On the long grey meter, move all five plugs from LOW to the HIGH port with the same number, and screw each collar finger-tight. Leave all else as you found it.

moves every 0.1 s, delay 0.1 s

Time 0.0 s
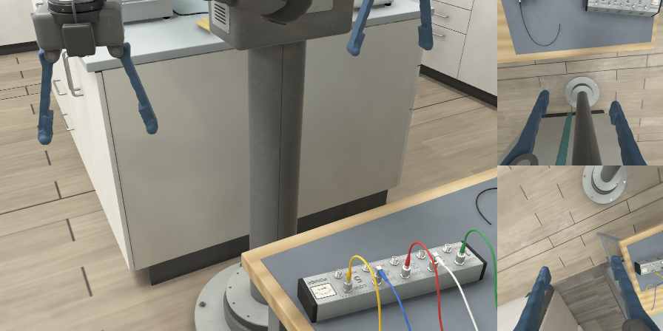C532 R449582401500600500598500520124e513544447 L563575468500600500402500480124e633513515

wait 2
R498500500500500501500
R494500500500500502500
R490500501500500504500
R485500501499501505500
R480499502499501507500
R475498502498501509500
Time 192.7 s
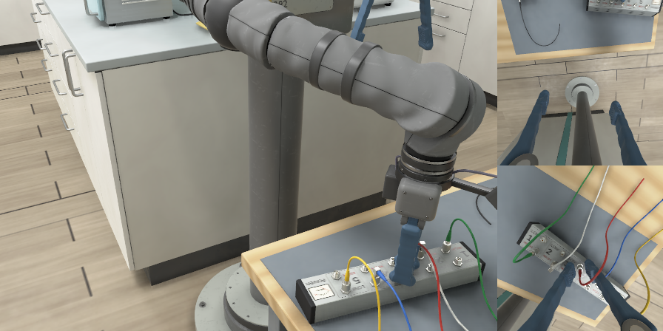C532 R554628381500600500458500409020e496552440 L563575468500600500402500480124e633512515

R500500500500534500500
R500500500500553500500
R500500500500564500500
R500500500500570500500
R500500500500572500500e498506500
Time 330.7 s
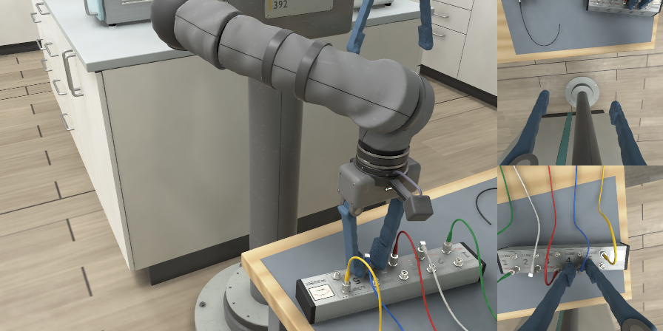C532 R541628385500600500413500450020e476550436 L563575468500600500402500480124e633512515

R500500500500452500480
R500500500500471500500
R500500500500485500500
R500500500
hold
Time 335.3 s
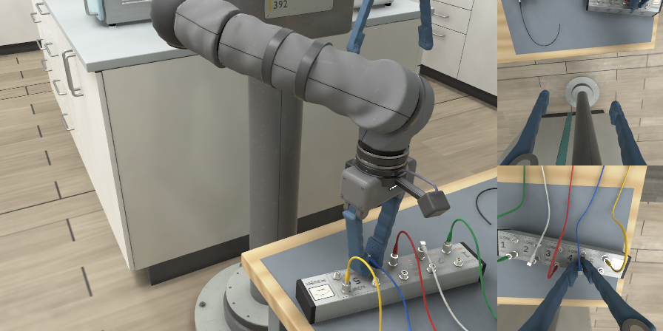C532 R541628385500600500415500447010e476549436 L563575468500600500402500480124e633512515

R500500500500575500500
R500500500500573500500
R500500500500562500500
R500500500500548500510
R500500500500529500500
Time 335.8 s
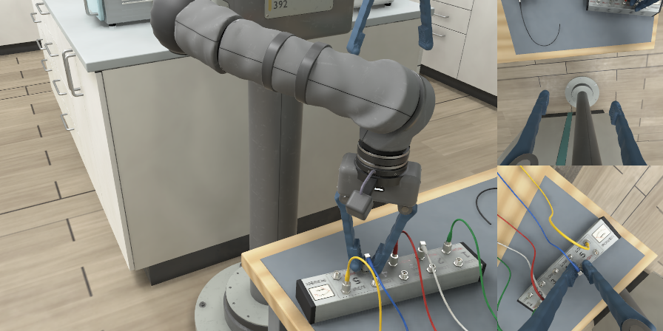C532 R541628385500600500407500538010e476551436 L563575468500600500402500480124e633512515

R500500500500515500500
hold
hold
hold
R500500499500497500500
R500500499500481500500
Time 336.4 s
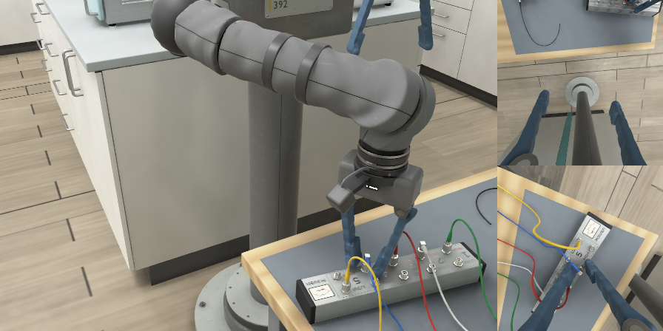C532 R541628385500600500416500555020e476552436 L563575468500600500402500480124e633512515

R500500499500461500500
R500500500500443500500
R500500500500433500500
R500500500500428500500
R500500500500426500500
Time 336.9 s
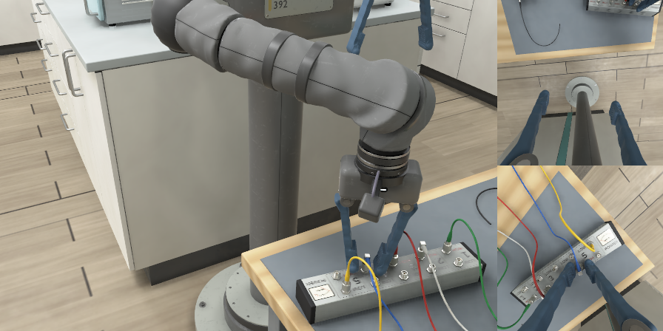C532 R541628385500600500400500498020e476550436 L563575468500600500402500480124e633512515

R500500500500425500500
R500500500500427500500
R500500500500438500500
R500500500500452500480
R500500500500471500500
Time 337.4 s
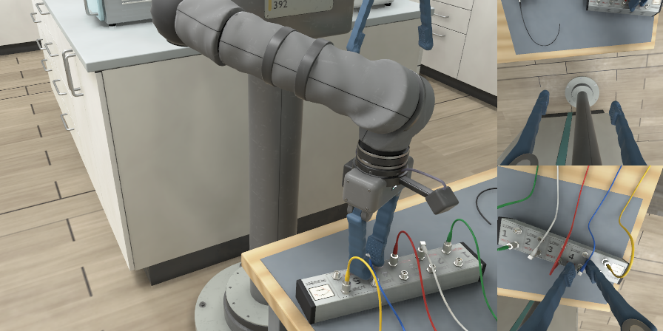C532 R541628385500600500443500418020e476548436 L563575468500600500402500480124e633512515

R500500500500485500500
hold
R500500500500502500500
R500500500500519500500
R500500500500539500500e499507500
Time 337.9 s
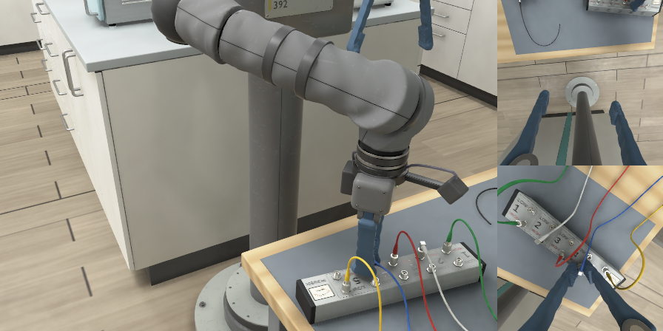C532 R541628385500600500458500409010e476548436 L563575468500600500402500480124e633512515

R500500500500557500500
R500500500500567500500
R500500500500571500500
R500500500500572500500
R500500500500567500500
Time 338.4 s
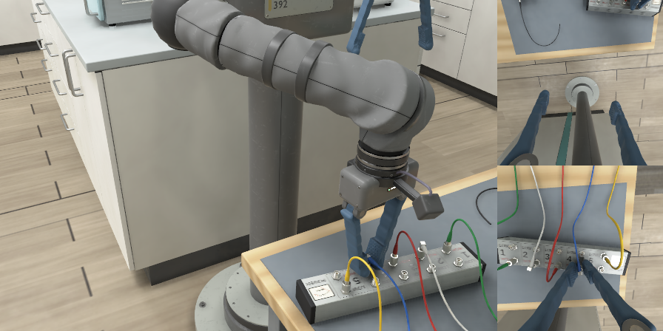C532 R541628385500600500407500464011e476550436 L563575468500600500402500480124e633512515

R500500500500560500500
R500500500500550500500
R500500500500542500500
R500500499500534500500
R500500499500527500500
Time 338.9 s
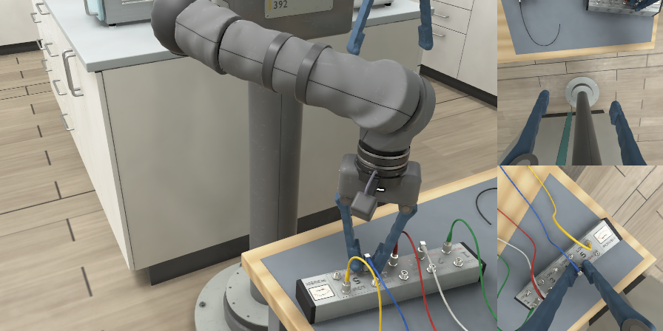C532 R541628385499600500405500531010e476552436 L563575468500600500402500480124e633512515

R500500499500518500500
R500500499500511500500
hold
hold
hold
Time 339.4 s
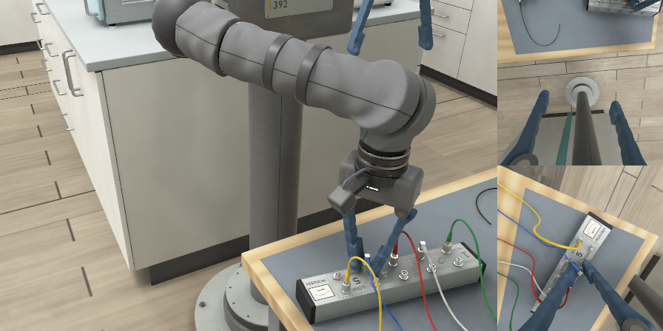C532 R541628385500600500416499554010e476553436 L563575468500600500402500480124e633512515

hold
R500500499500500500511
hold
hold
hold
hold
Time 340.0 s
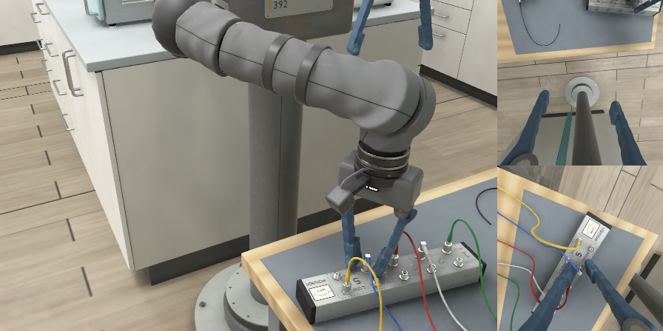C532 R541628385500600500417499555021e476553436 L563575468500600500402500480124e633512515

hold
R500497500499489500500
R500490500499471500500
R500478500500452500507
R500464500500438500500
R498453498500439500500
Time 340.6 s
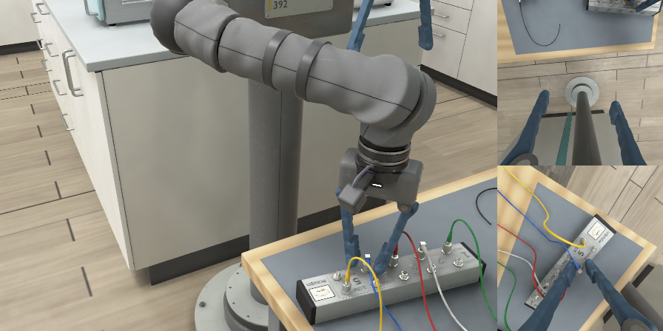C532 R541626385500600500406500535021e476551436 L563575468500600500402500480124e633512515

R495447494500450500500
R487453486500467500500
R477469474
R474491470
R478511475
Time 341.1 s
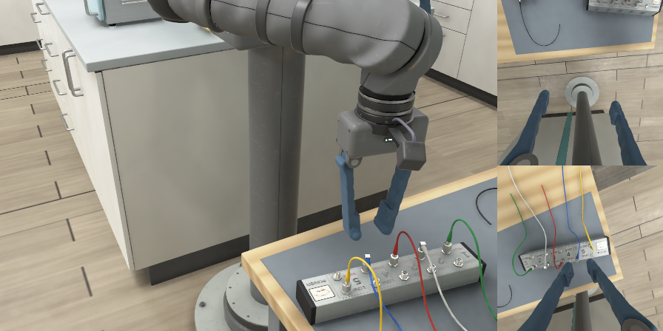C532 R538608381500600499404500473028e475539436 L563575468500600500402500480124e633512515

R487523484
R494527493
R498524497
hold
R500507500500500500500
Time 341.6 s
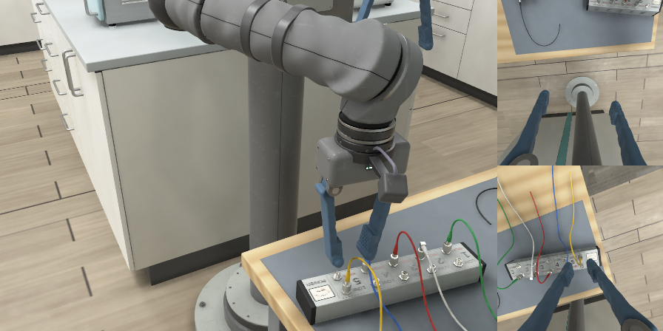C532 R532615375500600500404500472028e476544436 L563575468500600500402500480124e633512515

hold
hold
hold
R500511499500502500492
R500521498500507500500
R500528498500521500500
